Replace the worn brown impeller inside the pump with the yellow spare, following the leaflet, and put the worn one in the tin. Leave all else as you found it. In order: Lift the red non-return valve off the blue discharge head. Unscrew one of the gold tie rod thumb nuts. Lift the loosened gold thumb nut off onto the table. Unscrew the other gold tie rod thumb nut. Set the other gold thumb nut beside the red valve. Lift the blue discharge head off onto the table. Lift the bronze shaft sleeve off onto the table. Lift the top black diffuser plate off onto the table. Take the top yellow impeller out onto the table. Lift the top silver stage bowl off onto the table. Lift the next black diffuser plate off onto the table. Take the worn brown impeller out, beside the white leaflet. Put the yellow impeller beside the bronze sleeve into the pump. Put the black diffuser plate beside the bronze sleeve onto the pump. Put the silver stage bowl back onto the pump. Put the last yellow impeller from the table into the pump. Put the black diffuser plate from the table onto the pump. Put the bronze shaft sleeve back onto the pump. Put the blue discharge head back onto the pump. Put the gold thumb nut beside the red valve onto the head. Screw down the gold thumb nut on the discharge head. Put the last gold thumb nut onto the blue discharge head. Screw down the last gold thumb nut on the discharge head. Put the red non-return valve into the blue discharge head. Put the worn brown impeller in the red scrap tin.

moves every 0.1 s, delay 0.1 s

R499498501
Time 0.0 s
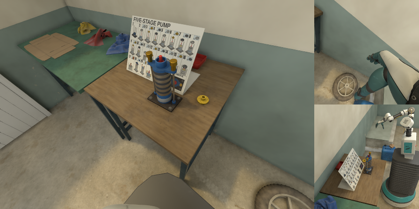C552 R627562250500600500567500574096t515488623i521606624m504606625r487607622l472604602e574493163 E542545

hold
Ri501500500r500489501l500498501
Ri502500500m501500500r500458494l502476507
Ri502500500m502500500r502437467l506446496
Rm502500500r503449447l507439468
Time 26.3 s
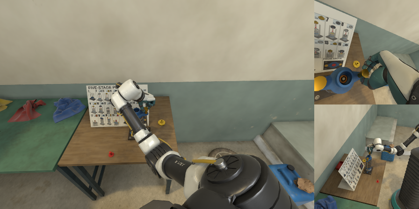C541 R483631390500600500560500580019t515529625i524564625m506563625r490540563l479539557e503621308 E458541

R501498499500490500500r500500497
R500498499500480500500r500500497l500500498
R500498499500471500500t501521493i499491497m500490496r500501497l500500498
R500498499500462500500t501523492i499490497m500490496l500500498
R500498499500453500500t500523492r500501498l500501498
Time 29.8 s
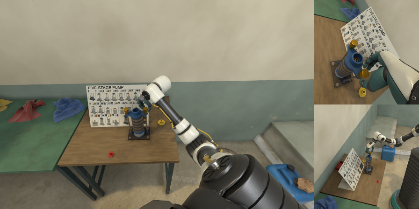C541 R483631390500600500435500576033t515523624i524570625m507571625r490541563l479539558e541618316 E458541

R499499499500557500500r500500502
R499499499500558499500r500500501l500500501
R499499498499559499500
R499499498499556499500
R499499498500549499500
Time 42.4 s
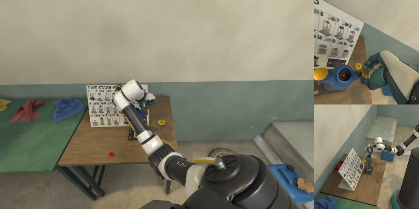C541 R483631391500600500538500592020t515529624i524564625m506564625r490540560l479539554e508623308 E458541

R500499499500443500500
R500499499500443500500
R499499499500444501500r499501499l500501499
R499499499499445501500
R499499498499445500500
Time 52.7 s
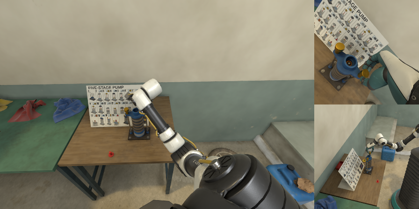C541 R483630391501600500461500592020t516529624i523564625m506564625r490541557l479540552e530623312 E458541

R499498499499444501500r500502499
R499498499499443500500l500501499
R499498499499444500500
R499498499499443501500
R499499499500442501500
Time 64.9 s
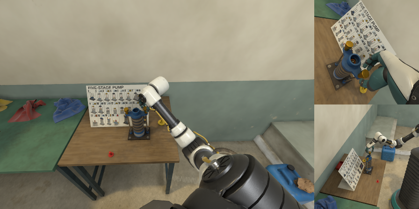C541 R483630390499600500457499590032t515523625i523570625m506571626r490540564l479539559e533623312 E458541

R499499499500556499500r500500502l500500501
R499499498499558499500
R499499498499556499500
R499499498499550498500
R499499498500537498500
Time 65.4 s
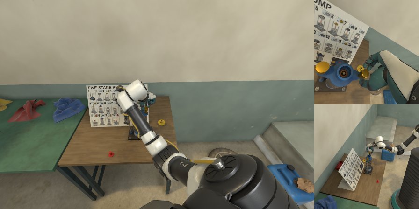C541 R483630391499600500548500588032t515523625i523571625m506571626r490540566l478539559e506622308 E458541

R500498498500520499500
hold
hold
hold
Rt500505500i500497500m501496500
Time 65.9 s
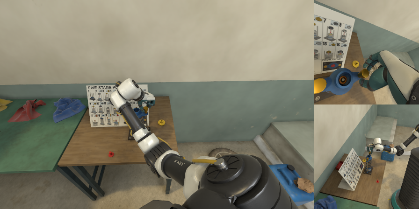C541 R483630390500600500562500578032t515523625i523571625m506571626r490540566l478539559e502620309 E458541

Rt500506500i500495500m501495500
Rt499506500m500495500
Rt499505500i500495500m500494500
R500498499500501500500t500501499i500498500m500498499
Rt501507498i500498499m500497498
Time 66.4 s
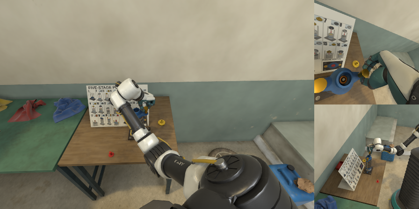C541 R483630390500600500562500578022t515528625i524565626m506565626r490540566l478539559e502620309 E458541

Rt501514496i499495498m500495497r500500497l500500497
R499498498t502519494i499493498m499492497l501500497
R500497498500499500500r500500497
R500497499500489500500t502517495r500500497l501501498
R500497499500475500500l501500498
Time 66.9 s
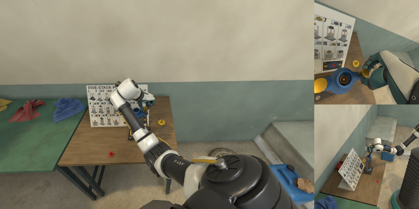C541 R483630390500600500559500581020t515530624i524565625m506565625r490540562l479540556e502620308 E458541

R500497499500460500500i499493498r500500497l500500498
R500497499500450500500r500500497l500500498
R500498499500444500500
R500498499500443501500t500517495r500501497l500501498
R500497499500443501500
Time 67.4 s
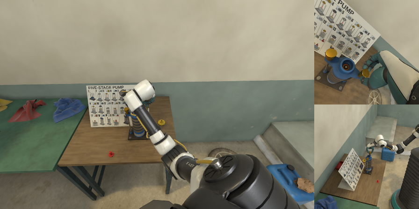C541 R483630391501600500480501598019t516530624i523564625m505564625r490540558l479540553e524625310 E458541

R499498499500444501500
R499498499500444500500r500501499l500501499
R499498499500444501500
R499498499499443501500
R499498499499443501500r499501499
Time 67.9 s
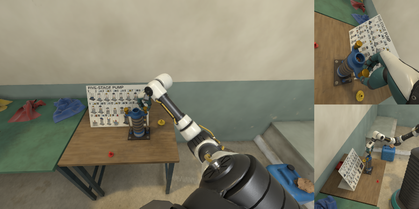C541 R483630390501600500412501548019t516530624i523564625m505564625r490542556l478542552e543616318 E458541

R498498499499442500500
R499498499500442500500
R498498499500451501500t499517495r500501500l500500499
R498498498500471501500
R499498498500489500500
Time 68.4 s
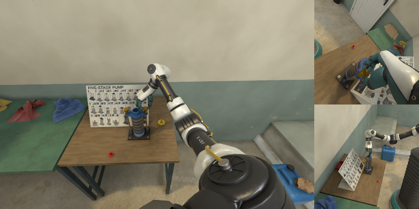C542 R483630390500600500410500457019t516529625i523564625m506563625r490543556l478542551e528602331 E458541

R499498498
hold
Rt498515495i499495498m501495498
R498498498500504500500t499506498i500498499m500498499
R498498498500510500500t500499500i500501500m500501500
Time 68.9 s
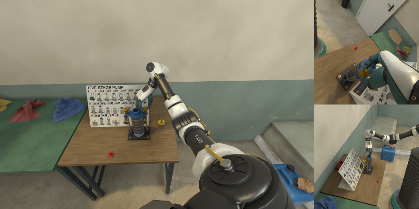C542 R483630390500600500410500456020t516529624i523564625m506564625r490543556l478542551e527601331 E458541

R499498498500523500500t500498500i500503500m499503500
R499498498500537500500t500497500i500505500m500505500
R501499498500548500500t500496499i500505500m500505500r500498503l501499503
R501498498500553500500i500503501r500497504l500499503
R500498498500556500500t500498500r500498506l501498506
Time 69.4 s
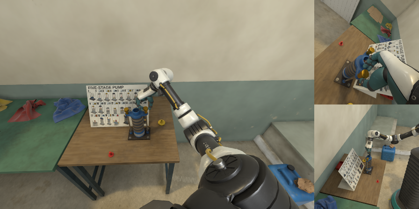C542 R483630390500600500400501509030t515524624i524569625m506569625r490542558l478541552e540608326 E458541

R499498498501558500500t499500500m501501500r500500504l500499503
R498499498501557500500r500500503
R498499499500556500500t500501500i500501500r500500502l500500502
R499499499500555500500r500500502
R500499499500557499500r500500502
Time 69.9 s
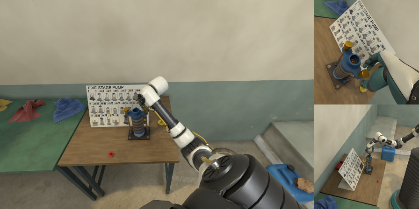C541 R482630390499600500452500587032t515523624i524570626m507570625r490540563l478539557e537621314 E458541

R500499499500558499500r500500502l501500502
R499499498500559499500
R499499498499558499500
R499499498499554499500
R499498498500543499500
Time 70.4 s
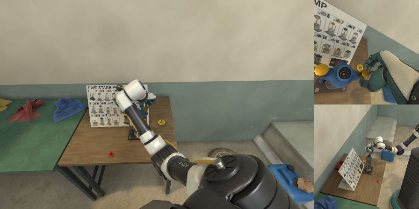C541 R483630391499600500546500589032t515523624i524571626m507570625r490541566l479539559e508623308 E458541

R499498498500524498500
R500498498
hold
hold
Rt500503500i500496500m500497500
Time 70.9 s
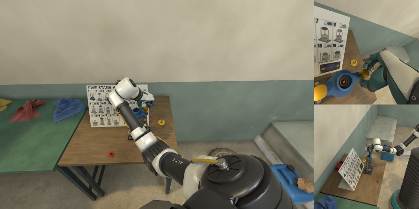C541 R483630390501600500570499571032t515523624i524571626m507570625r490541566l479539559e500618309 E458541

Rt500504500i500495500m500496500
Rt500504500i500494500m500496500
Rt500504500i500494500m500496500
Rt500504500m500496500
Rt500501500i500499499m500501500
Rt500505499i499496499m500498499
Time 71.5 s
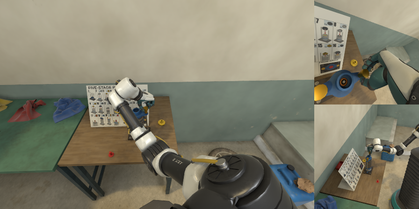C541 R483630390501600500570499571022t515528624i524564626m507565625r490541566l479539559e499618309 E458541

Rt501511497i499493498m499495498r500500497l500500498
Rt501516495i499490497m499492497
R500498498500489501500r500500497l501500497
R500498498500476501500t501516495i498490497m500492497r500500497
R500497498500464500500l501501498
R500497498500457500500m500493498r500500497l500500498
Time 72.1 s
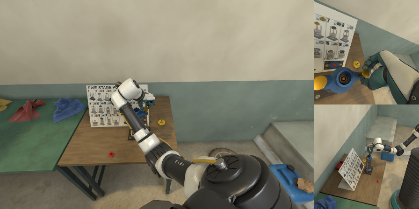C541 R483630390500600500554500584019t515530624i524563625m506564624r490540562l479539556e502620308 E458541

R500498499500450500500l500500498
R500498499500444500500r500501497l500500498
R500498499500443500500
R500498499500443500500r500501498l500501498
R500498498500444501500
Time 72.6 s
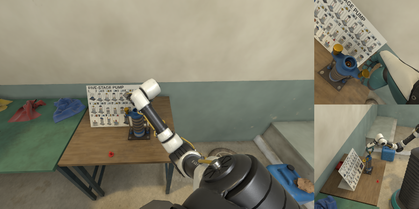C541 R483630391501600500467500594019t516529624i523563625m506564625r490541558l479540553e525624310 E458541

R500498498500443501500r500501498
R499498499499443501500
R499498499499443500500l500501499
R500498499499445500500
R500498499500449501500
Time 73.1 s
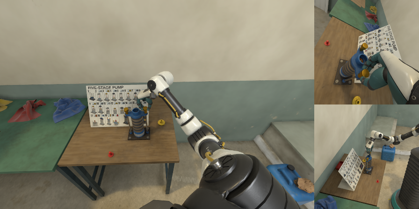C541 R482630390501600500403501525019t515529624i523563625m506564625r490542556l478541551e543612322 E458541

R499498499500456501500
R499497499500467500500
R499496498500479500500
R500495498500490500500
R500494498
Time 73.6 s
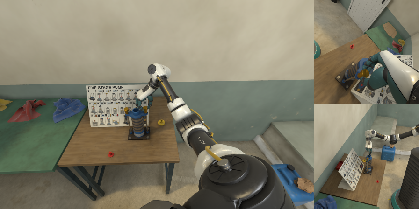C542 R483630390500600500406500466019t515529624i523563625m506564625r490542556l478542551e531604330 E458541

hold
hold
hold
R500489497500502500500
R501484492500505500500
R503496479500512500500
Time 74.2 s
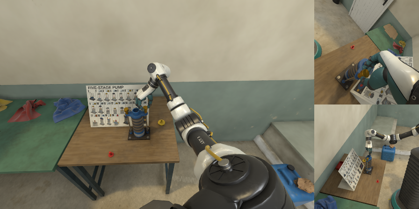C542 R483628390500600500406500466019t515529624i523563625m506564625r490542556l478542551e531603330 E458541

R504516466500519500500
R506531457500523500500
R506536455500524500500
R505540456500524500500
R503541458500523501500
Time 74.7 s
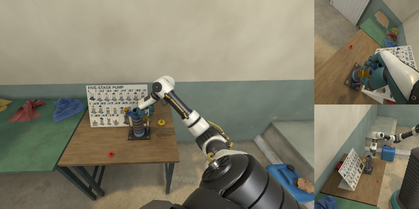C541 R485636375501600500400501497019t515529624i523563625m506564625r490542556l478542551e554612318 E458541

R502544460500523501500
R503546463500524501500
R503549469500523500500
R503552474500521500500
R501552482500518500500
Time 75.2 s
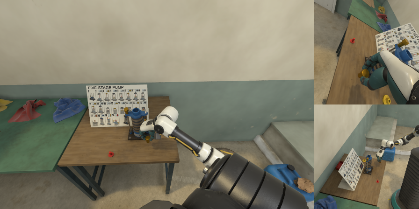C541 R486659356500600500407500537019t515529624i523563625m506564625r490542556l478542551e564625293 E458541

R501549490500515499500
R500537496500509499500
R499524499
R499510500
hold
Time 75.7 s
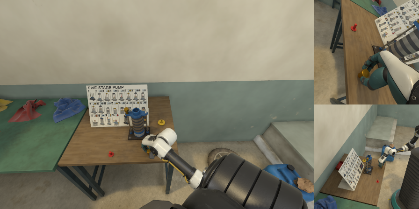C541 R487681351500600499417500556019t515529624i523563625m506564625r490542556l478542551e556634276 E458541

hold
hold
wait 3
R499499501
hold
hold
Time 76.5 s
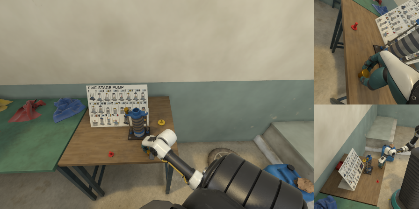C541 R487682352500600500417500555019t515529624i523563625m506564625r490542556l478542551e555635276 E458541

R499498500
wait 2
R499499499t500509498i499495499m500496499
Rt500501500i500499500m500499500
Rt500498500i500502500m500502500
Rt500496500i500504500m500504500
Rt500493500i500509500m500508500r500499502l500499501
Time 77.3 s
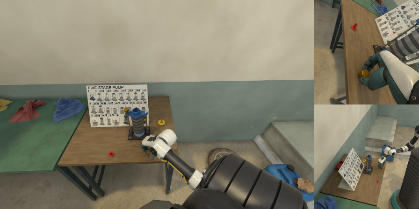C541 R487682352500600500417500555022t515527624i524564626m506565625r490542556l478542551e555635276 E458541

Rr500499504l500498504
Rt500497500m500504500l500499503
Ri500501500r500499506l501499505
R499494500
R499485500500501500500r500499504l500500503
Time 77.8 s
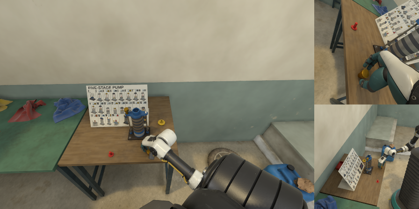C541 R487682352500600500417500555036t515521624i524573626m506573625r490541561l478540555e555635276 E458541

R499471500500507500500l500500502
R498458500500519500500r500500502l500500502
R496448502500530500500l501499502
R494443504500537500500
R492443507500540499500
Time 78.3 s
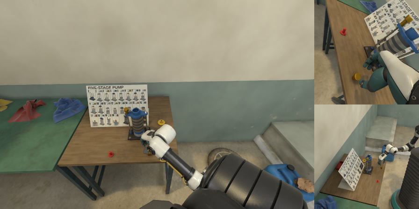C541 R486667352500600500431500573036t515522624i524572626m506573625r491540565l479539559e552636275 E458541

R489447511500541499500
R485450515500540499500
R481453520500538499500
R477455525500536499500
R472460530500535500500
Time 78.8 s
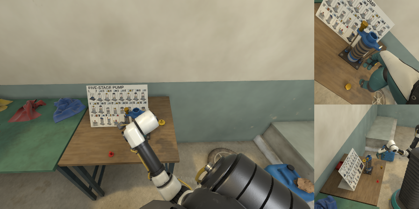C541 R482641359500600500493500600036t515522624i524572626m506573625r491540566l479539560e517638278 E458541

R468466535500536500500
R465474538500535499500
R466480537500535499500
R470486532500534500500
R474489528501532500500
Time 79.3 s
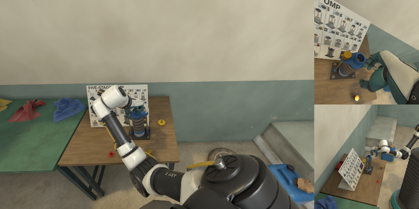C541 R467626376500600499552500586036t515522624i524572626m506573625r491540566l479539560e488620297 E458541

R478496525501527500500
R479503523501523500500
R484511517500516500500
R492517508500508501500
R498518501
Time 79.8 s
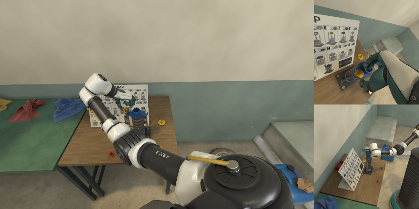C541 R456626389501600500583500555036t515522624i524572626m506573625r491540566l479539560e478599311 E458541

R500511498
hold
hold
hold
hold
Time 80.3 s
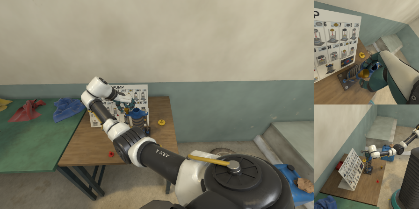C541 R455631390500600500585500553036t515522624i524572626m506573625r491540566l479539560e478600311 E458541

hold
R501498498
hold
R501498497
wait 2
R500497499
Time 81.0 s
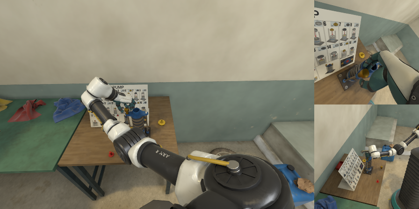C541 R455631389500600500585500553036t515522624i524572626m506573625r491540566l479539560e478600311 E458541

Rt500504500i500494500m500495500
Rt500505500i500495500m500496500
Rt501509499i500494499m500496499r499500499l500500499
Rt500504500i500493500m500495500r499500500l500501500
Rt500503500l500501500
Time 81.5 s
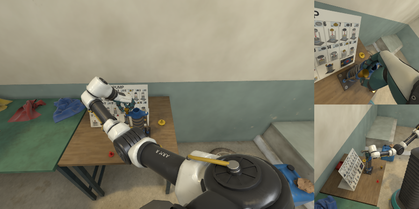C541 R455631390500600500585500553025t515528624i524566625m506568625r490540565l479539559e478600311 E458541

Rt500497500i500500499m500496500r500500501
Ri500501499m500495500
Rt501510498i499492498m500496498r500500499l500500499
Rt502520495i498487497m500492496r500500497l500500497
Rt502521494i498487497m500491496
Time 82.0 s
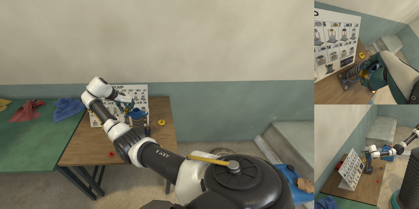C541 R455631390500600500585500553021t515528624i524563625m506564625r490540565l479540559e478600311 E458541

Rt501517495i498489497m500492497r500500497
R500498498500494500500r500500497l501501498
R500498498500487500500l501501498
R500499498500476500500r500500497l501501498
R500499498500467500500r500501497l500500498
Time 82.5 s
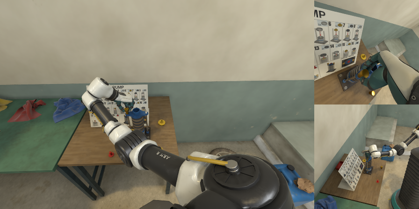C541 R455631390500600500578500563019t515529624i524563626m506563625r490540561l479541555e479602310 E458541

R500499498500456500500t501518495l500500498
R500499498500448500500t501520493i498487496m499491496r500501497l500500498
R500499498500442500500t502522492i498486495m499490495l500501498
R500499498501441500500t502523492i498485495r500501498
R500499498501441500500r500501499l500501499
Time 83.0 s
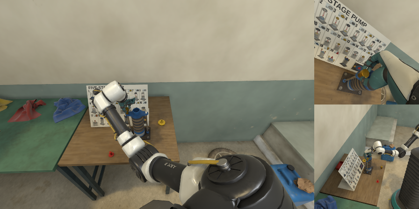C541 R455631390500600499505501600019t515529624i524563626m505563625r490541557l478541552e489617304 E458541

R500499498500441500500m500490496r500502499
R500499498499440500500
R500499498499440500500
R500499498500441500500
R500499498499442500500
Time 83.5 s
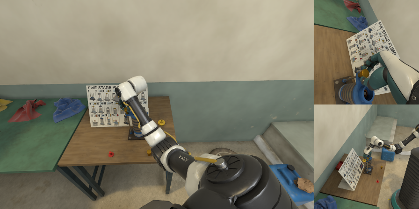C541 R455631390501600500412501548018t515529624i524562626m506563625r490543556l478542551e510617316 E458541

R500499498499442500500
R500499499499445501500
R500499498500453501500
R500499498500464501500
R500499498500471500500
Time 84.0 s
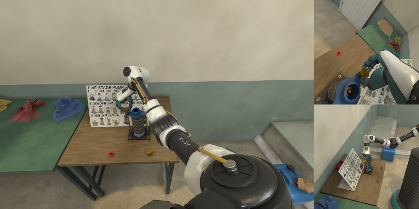C541 R455631390500600500405500470018t515529624i524562625m506563625r490543556l478542551e507602328 E458541

R500499499500474500500
R500499498500477500500
R500499498500486500500
hold
R500499498t502524492m500491497
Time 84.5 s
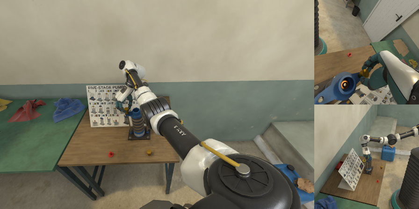C541 R455631390500600499421499438018t515529624i524562626m506563625r490543556l478542551e498585333 E458541

R500499498501500500500
hold
Rt502522493i497487496m500492497
R500499498500504500500t501510497i499494498m500496498
R500498498500509500500t500499500i500501500m500501500
R500498499501518500500t500498500i500503500m500503500
